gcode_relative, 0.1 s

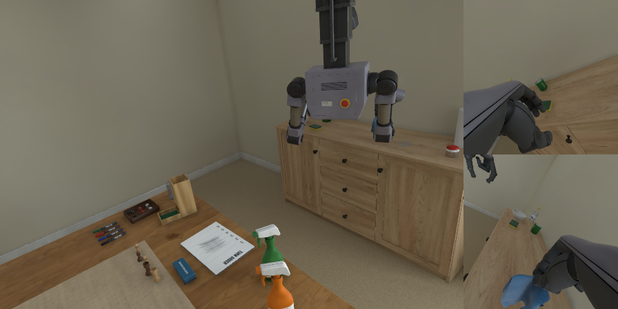R 545 -158 1046, 16 19 -97, 76 60 24, 0, tips 15 39 125, 21 51 126, 5 48 125, -12 43 56, -28 40 51. L 489 281 1086, 20 -10 -98, -98 0 -20, 35, tips 15 -22 124, 23 -72 125, 5 -72 125, -11 -40 66, -27 -38 59. Base. Camera -1592 -294 1737, 78 49 -39, 47 -87 -16

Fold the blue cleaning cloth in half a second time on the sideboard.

T1 G91 G1 X-6.6 Y-12.5 Z4.6 A0.0 B0.2 C-4.0 S0.0
T2 G91 G1 X0.0 Y0.0 Z0.0 A0.0 B0.0 C0.0 S35.4
